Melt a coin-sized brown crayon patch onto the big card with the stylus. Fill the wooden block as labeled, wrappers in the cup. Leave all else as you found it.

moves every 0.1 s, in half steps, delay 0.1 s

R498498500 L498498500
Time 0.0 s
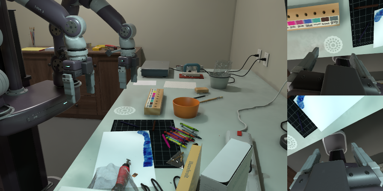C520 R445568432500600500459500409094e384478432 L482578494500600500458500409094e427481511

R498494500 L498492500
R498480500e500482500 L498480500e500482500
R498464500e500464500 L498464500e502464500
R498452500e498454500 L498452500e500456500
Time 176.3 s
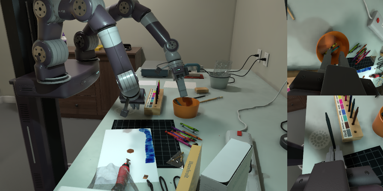C520 R491596478510570570599500486007e453495451 L544591490524589462493462408024e481494536

L487464505497502503500
L468438512495504503500
L436444515488506509500
L407464514481510515503
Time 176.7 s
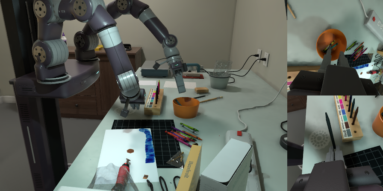C520 R491596477510570570599500486007e453495451 L541584491523589459492460409024e478489538

L397476514477514516500
L395480515478514518500
L393480515478514518500
L393480515478514518500
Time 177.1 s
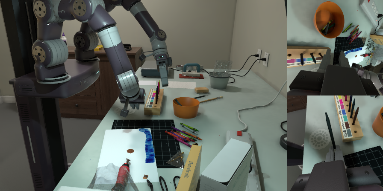C520 R491596478510570570599500486007e453495451 L520578494510583445490446416027e469480545

L393480517478516518500
L400484514478514518503
L429504496485510514500
L461524483492506508500
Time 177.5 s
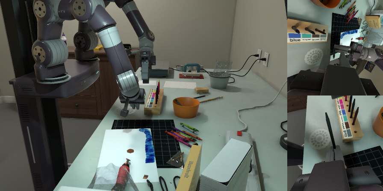C520 R491596478510570570599500486007e453495451 L496574497494572431490431428030e461476550

L482520486
hold
L496498501
hold
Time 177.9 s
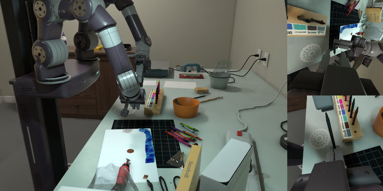C520 R491596478510570570599500486007e453495451 L493578494491571430491429430030e463478549

L498500499500500500496
L498510490
L495520481500500500493
L494524477
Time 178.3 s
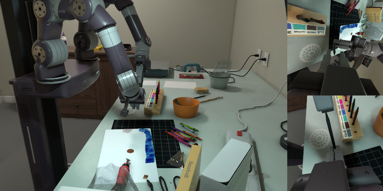C520 R491596478510570570599500486007e453495451 L493579493490571430491429430026e463479548

L495522479
L497512488
hold
L498500500
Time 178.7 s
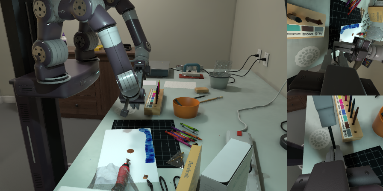C520 R491596478510570570599500486007e453495451 L492584489490571430491429430022e465483545

Re498500500 L498500500500500500485e507498496
hold
hold
hold
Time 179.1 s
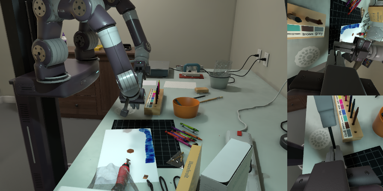C520 R491596478510570570599500486007e453495451 L492584489490571430491430430008e466482544

R498498500500500500518
L498496500498500499497
hold
L499498502
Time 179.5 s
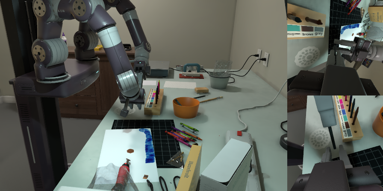C520 R491596477510570570599500486025e453495451 L492584489490571430491429430007e466482545

R498498499500500500505 L499496504
R495494481 L501488512502500500500
R496488464 L505480519506500499500
R495490472 L514482515516500498500
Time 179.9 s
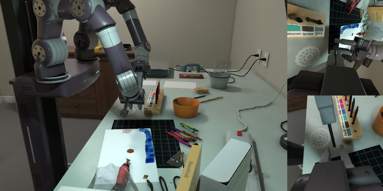C520 R490595474510570570599500486030e453494448 L493582491491571430490430429007e465480546

R498496490 L522492505528500497500
L526498498534500496500
Re513492495 L528498495534500496500e496492484
L528498495534500496500
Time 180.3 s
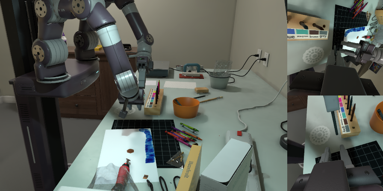C520 R490594472510570570599500486030e455493446 L498580491492584446489446417007e463477542

L528498495535500494500
L528500497535500494500
L528498497534500494500
L528496497536498496500
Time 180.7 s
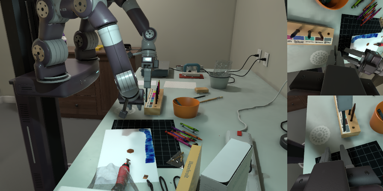C520 R490594472510570570599500486030e455493446 L503580490495594466487465407007e464477537

L528496497536498496500
L530496497535500494500
L528496497532500494500
L516496500519498495500
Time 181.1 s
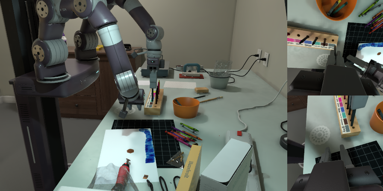C520 R490594472510570570599500486030e455493446 L510580489498600491486491401007e466481529

hold
L497498505502500500500
L497498503
hold
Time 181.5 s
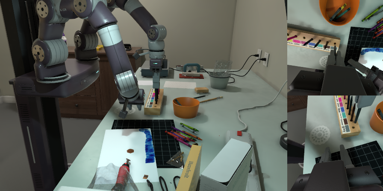C520 R490594472510570570599500486030e455493446 L512580488500600500487500401007e467483526

L498502500
L499514502
L499524502
L498526500
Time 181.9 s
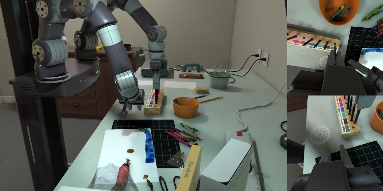C520 R490594472510570570599500486030e455493446 L512582488500600500487500401007e468485525

L498520500
L499514502
L499510502
L499508502
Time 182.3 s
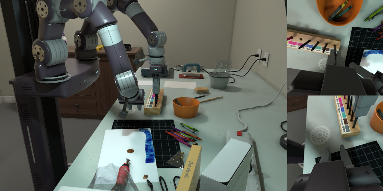C520 R490594472510570570599500486030e455493446 L512586488500600500487500401007e469486524

L499508502
hold
L498504500
hold
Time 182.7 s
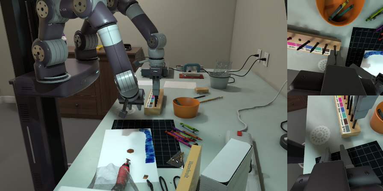C520 R490594472510570570599500486030e455493446 L512588488500600500487500401007e470487524

hold
L498506500
L498514500
L500516502
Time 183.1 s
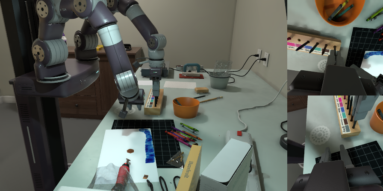C520 R490594472510570570599500486030e455493446 L512590488500600500487500401007e470488524

L500516502498500499509
hold
L496502501500500500500
L498498500
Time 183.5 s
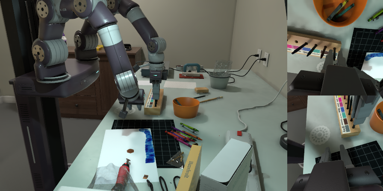C520 R490594472510570570599500486030e455493446 L512592488500600500487500401016e471489523

L499496502
L499480502
L499462502
L499454502
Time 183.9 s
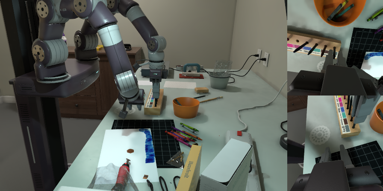C520 R490594472510570570599500486030e455493446 L512590488500600500487500401016e470489524

L499456502
L499472502
hold
hold
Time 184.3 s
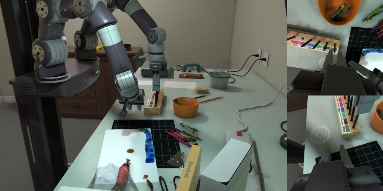C520 R490594472510570570599500486030e455493446 L512582488500600500487500401016e468484525

hold
R506498501496510511503 L503492540
R516498498493522522500 L508488578
R520498499490526525500 L510486594
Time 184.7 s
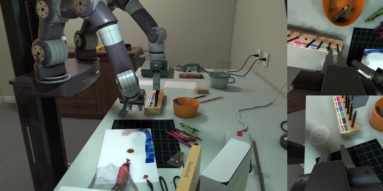C520 R491594471509572569598506481033e456492446 L513581493500600500487500401016e468483527

R520498499490526525500 L511484596
R520498499491528523500 L508484595
R520498497491528523504 L508486586
R520498497491528523500 L505490554
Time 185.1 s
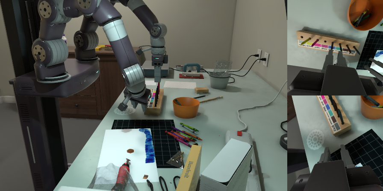C520 R496594471509578562589521460037e457490449 L516579514500600499487499401016e467477538

R520498497491528523500 L501496520
R520498497493530520500
R520498497493530520503
R520496499491530521500
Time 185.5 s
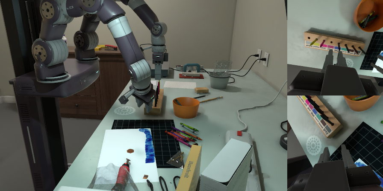C520 R501594470508583555574532441040e459489451 L516578518500600500487500401016e467476542

R518498498490530519500
R518498498490530519500
R520496497490532519504
R520498497490532517500
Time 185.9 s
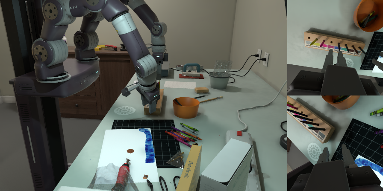C520 R505594470506588547553537424044e462488454 L516578518500600500487500401016e467476542

R520498497492532516500
R520496497492532516500
R520498497489532515503
R520498497489534515500
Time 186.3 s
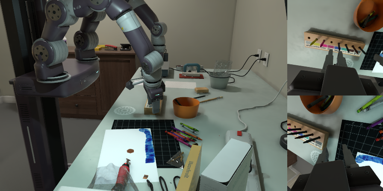C520 R510594469505592540528537411047e464487456 L516578518500600500487500401016e467476542

R518498500491534514500
R520496497491534513500
R520496497489534513503
R520496497489532513500
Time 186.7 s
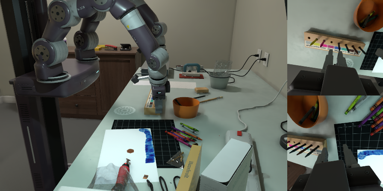C520 R514594468505595532500532405050e466487459 L516578518500600500487500401016e467476542

R520498497490534511500
R520498497490536511500
R520496497490534509504
R520496497490534509500
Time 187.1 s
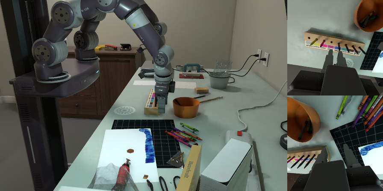C520 R519593467503597523473523406054e469488461 L516578518500600500487500401016e467476542

R518498498490536509500
R520496497487536507500
R518496498489534507503
R520496497489536505500
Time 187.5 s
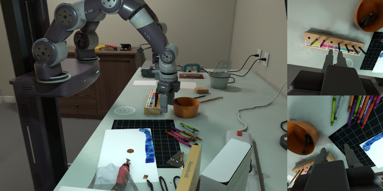C520 R524593466502599514446512417057e471490464 L516578518500600500487500401016e467476542

R520496497489536505500
R520496497489536505500
R520496497488536503503
R520496497488536503500
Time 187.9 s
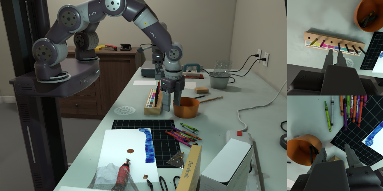C520 R529592466500600505425504434060e474492466 L516578518500600500487500401016e467476542

R518496496488532503500
R510498498492520500500
hold
hold
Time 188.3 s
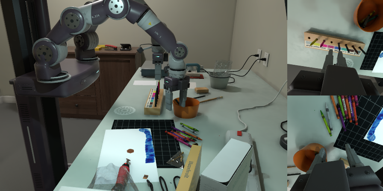C520 R532592465500600500415500447060e475494468 L516578518500600500487500401016e467476542

hold
R500520500500500500478
R504544499500500500460
R506554499500500500460
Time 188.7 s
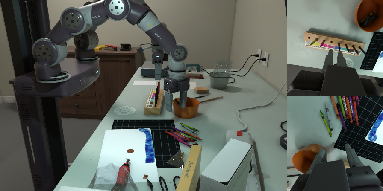C520 R532597465500600500415500447060e477497468 L516578518500600500487500401016e467476542

R504550499500500500460
R502540501
R499530502500500498463
R498524500
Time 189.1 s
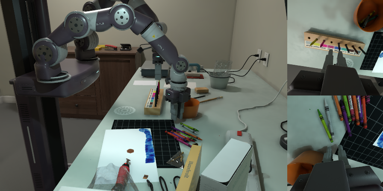C520 R533606465500600499415499447012e480504468 L516578518500600500487500401016e467476542

R498520500
R498510500
hold
hold
R498498500
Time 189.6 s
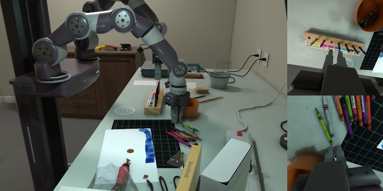C520 R533609465500600499415500447012e481506468 L516578518500600500487500401016e467476542

R500498498
R504496493
R509496486
R510498481
R510498481
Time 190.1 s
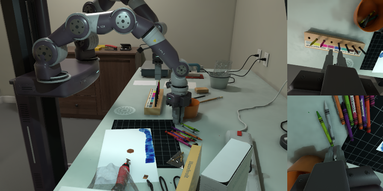C520 R535609462500600500415500447012e481507466 L516578518500600500487500401016e467476542

R510498481
R510498483500500500500
R506500490
R501502496
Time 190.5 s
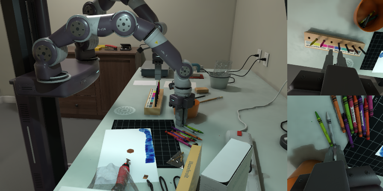C520 R537609459500600500415499447012e482509464 L516578518500600500487500401016e467476542

hold
hold
hold
R499498502500500500494
hold
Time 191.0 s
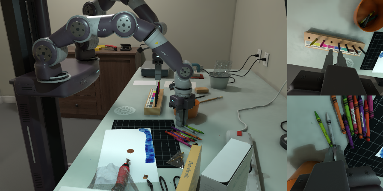C520 R537609459500600500415500447012e482509464 L516578518500600500487500401016e467476542

hold
hold
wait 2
R498476500
R496456501502496500500
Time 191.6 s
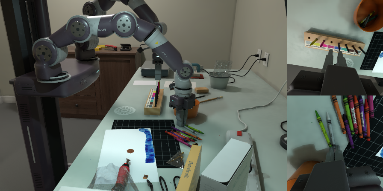C520 R537609459499600500415499447007e482508464 L516578518500600500487500401016e467476542

R490454500504488499500
R484466502506480499500
R480478503508474498500
R476484502512468497500
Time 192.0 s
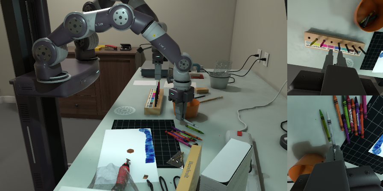C520 R535601459501600503421502438007e479501463 L516578518500600500487500401016e467476542

R474486502512464497500
R474488504511464495500
R474488504511466495500
R476488504511466495500
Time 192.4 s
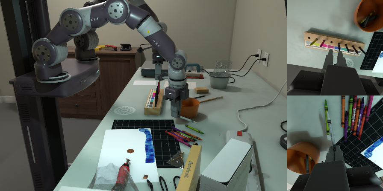C520 R530599459502599511438509422007e476497461 L516578518500600500487500401016e467476542

R476488502511466493500
R474488502511468493500
R474488504510468491500
R474490504508466490500
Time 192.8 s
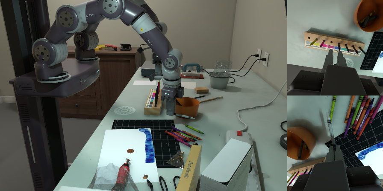C520 R525596460503598519460519410007e473493458 L516578518500600500487500401016e467476542

R475490506508466490500
R477488508510466489500
R477490508510468489500
R475490508510468489500
